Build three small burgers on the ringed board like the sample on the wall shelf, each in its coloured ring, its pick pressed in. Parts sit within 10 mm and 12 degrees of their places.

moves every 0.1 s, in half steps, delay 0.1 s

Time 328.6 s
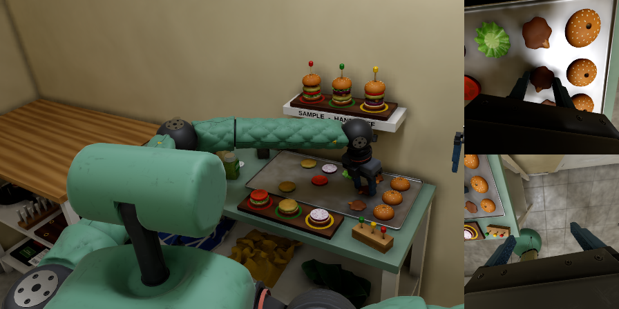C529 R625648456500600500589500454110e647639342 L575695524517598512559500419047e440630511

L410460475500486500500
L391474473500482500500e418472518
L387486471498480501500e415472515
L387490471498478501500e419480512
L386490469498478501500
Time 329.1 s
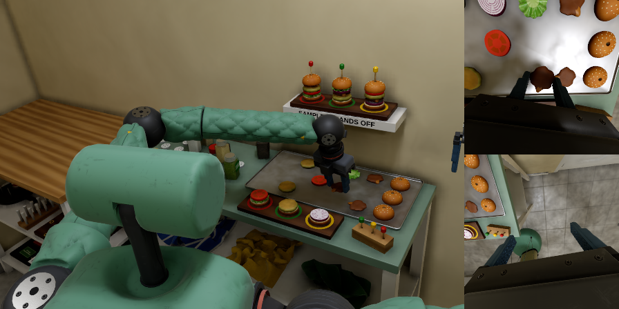C529 R625647456500600500589500454110e647639341 L551691517515598515570500429047e416620516

L384490469498478501500
L385490470500480500500
L396490472500484500500
L410492475498488501500
L433496481499492503500
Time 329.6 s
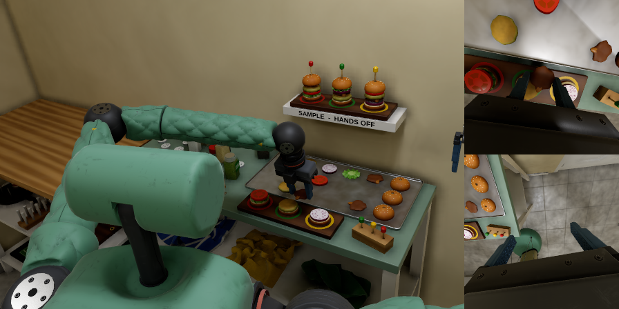C529 R625647456500600500589500454110e647639341 L521688510513598517581499442047e391616517

L455496487
L477496491
hold
L497498499
L497498499
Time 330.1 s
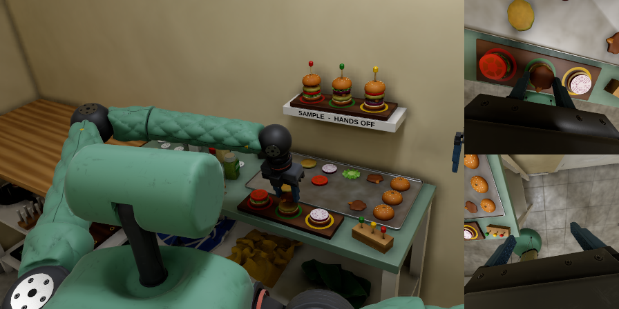C529 R625648456500600500589500454110e647639341 L517688509512598517582500442047e387616516

L496500498
L496508498e511506502
L497516499
L499514498
L499508498499500498522
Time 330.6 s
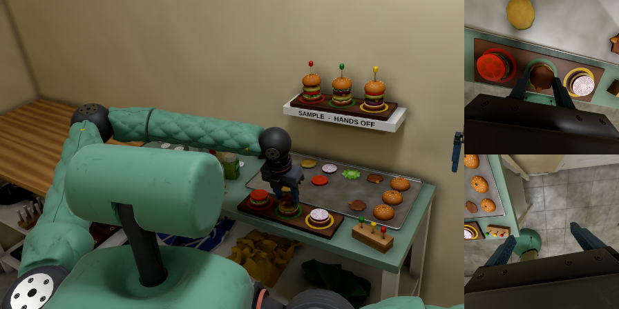C529 R625648456500600500589500454110e647639341 L517691509512598517582500442047e387616516

hold
L497498499500500500500
hold
hold
hold
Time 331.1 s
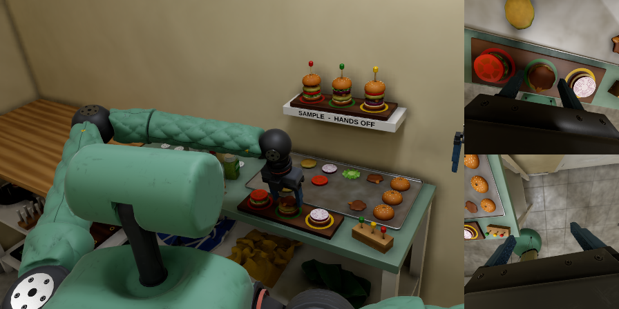C529 R625648456500600500589500454110e647639341 L517692509512598517582500442069e387617517

L502474499
L509450503502500499500
L537444515505500497500
L564456526508500494500
L586480533512500492500e578498500
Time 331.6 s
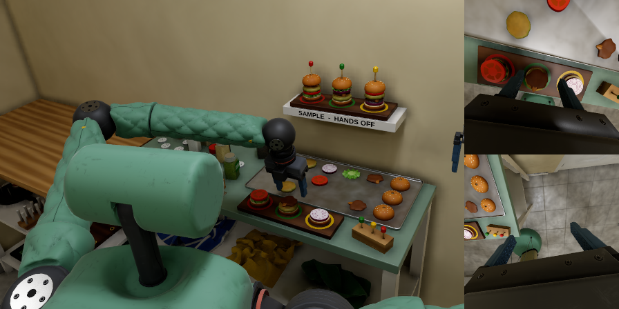C529 R625647456500600500589500454110e647639341 L525683512514597520582500442069e393613516

L594502537513500491500e585508500
L598514539515500490500e590520501
L595518539515500490500e589524499
L592516538515500490500
L595516539515500487500
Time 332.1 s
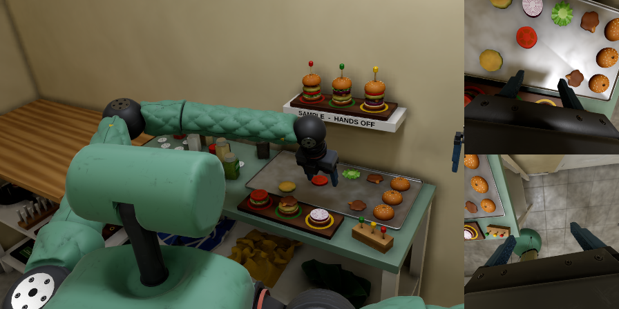C529 R625648456500600500589500454110e647639341 L550686523521593531582500442069e413615515

L594516537515500487500
L597516538515500490500
L595516539513500491500
L591516537513500491500
L580514532512500492500
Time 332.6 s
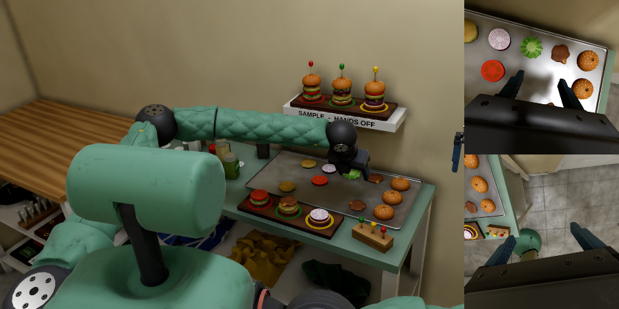C529 R625648456500600500589500454110e647639341 L576691533529586541582500443069e434622512

L567510527508500494500
L550506519
L531504513
L515500507
L503498501
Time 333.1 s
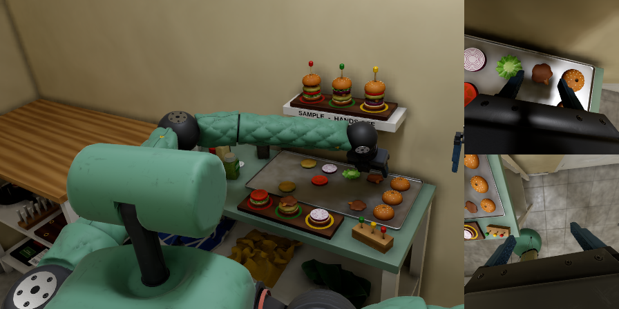C529 R625648456500600500589500454110e647639342 L588693538531584544582500443069e445625508

hold
L496496498502500499500
hold
hold
L506516508
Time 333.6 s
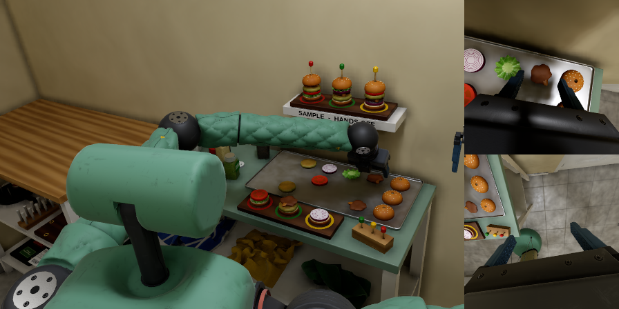C529 R625648456500600500589500454110e647639341 L588693538531584545582500443069e445625509

L511534516
L512538518
L507524514
L503512505
hold
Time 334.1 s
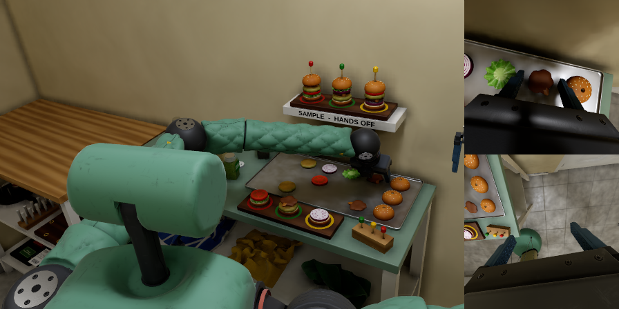C529 R625648456500600500589500454110e647639342 L591701542531584544582500443069e449631508

hold
L497494499500500500475
L497496499
hold
hold
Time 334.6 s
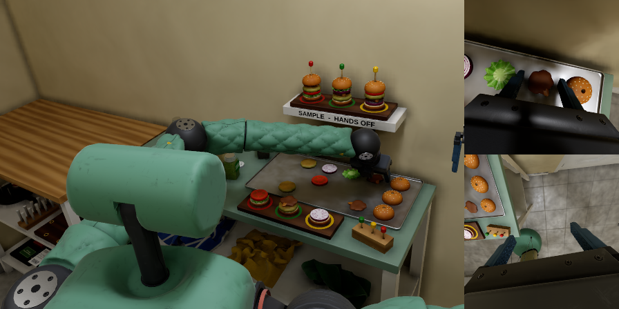C529 R625648456500600500589500454110e647639342 L591701542531584544582500443048e449631508

hold
hold
L499496498499500498496
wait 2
L496496498
hold
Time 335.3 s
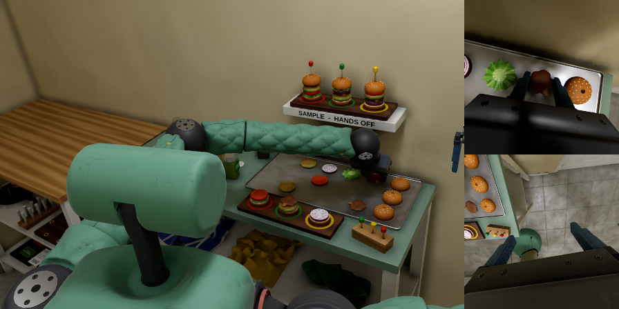C529 R625648456500600500589500454110e647639342 L591701542532584544582499443045e448631508

L496492498
L493472493
L483452485
L459450465
L434460443
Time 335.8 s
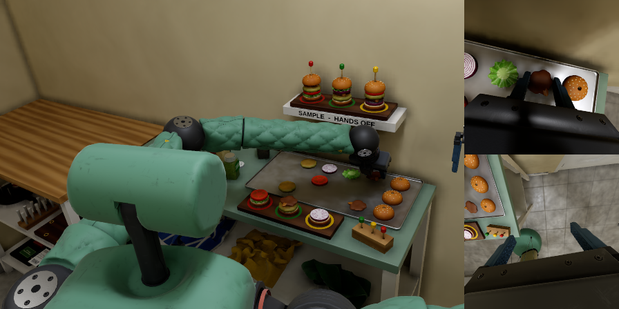C529 R625648456500600500589500454110e647639342 L589695540532584544582499443045e444626509

L420474434
L417486429
L417494429
L418494428
L416494424
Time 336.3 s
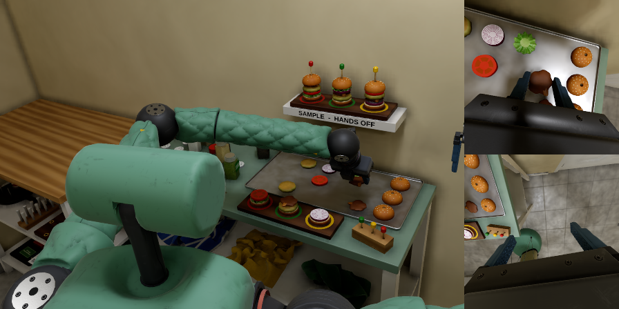C529 R625648456500600500589500454110e647639341 L569691522532584544582499443045e426618513

L414492425
L414492425
L417494429
L426494435
L437494444
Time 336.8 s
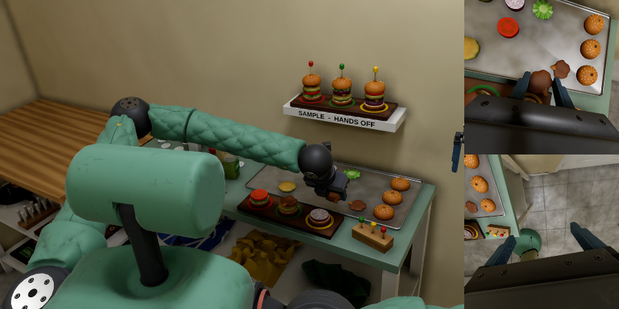C529 R625647456500600500589500454110e647639341 L548689504532584544582499443045e411613515

L452496458e480490499
L468496471
L481496484
hold
hold
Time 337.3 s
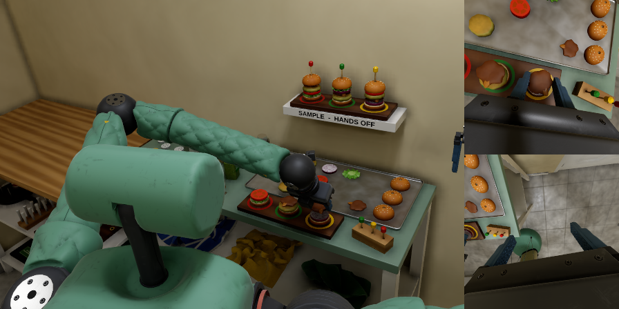C529 R625648456500600500589500454110e647639342 L539689496532584544582499443045e406610514

hold
L499508498
L498516497
L496516498
L497510499503500501523
